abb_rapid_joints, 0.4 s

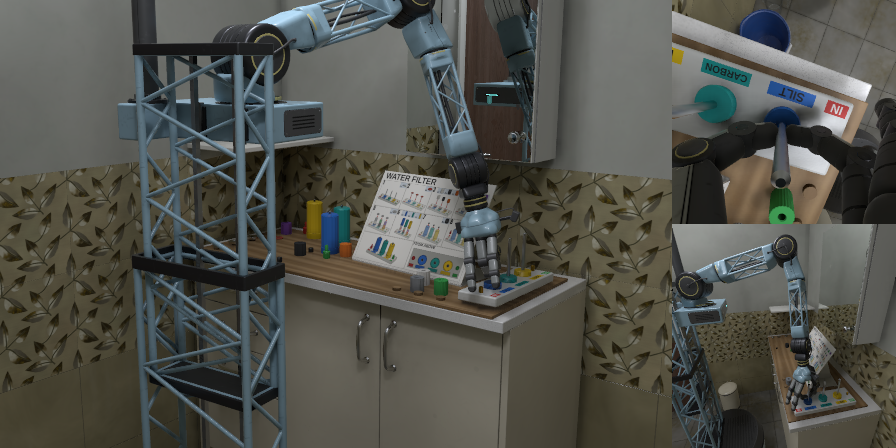R joints 14 70 -23 108 -63 -8 -148, 544 -392 938, 4 -27 -96, -98 -18 1, 3, tips 0 -16 158, 30 104 172, 0 10 161, -30 104 172. Torso joints 853. Base. Camera -1349 -1188 1493, 81 55 -20, 56 -83 0
MoveAbsJ [14.1,69.6,-22.7,107.6,-62.9,-8.1,-148.4], vmax, fine, tool0;
g_MoveTo 2.8;
Set_thumb [0.0,-16.2,158.3];
Set_index [30.3,104.1,172.0];
Set_middle [0.0,9.8,160.7];
Set_ring [-30.3,104.1,172.0];
Set_torso [853.3];
Set_base [0.0,0.0,0.0];

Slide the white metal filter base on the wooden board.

MoveAbsJ [10.3,70.4,-27.9,111.3,-58.8,-14.3,-150.3], vmax, fine, tool0;
g_MoveTo 0.0;
Set_thumb [0.0,7.5,139.7];
Set_index [30.3,95.0,176.3];
Set_middle [0.0,-25.5,128.9];
Set_ring [-30.3,94.9,175.9];
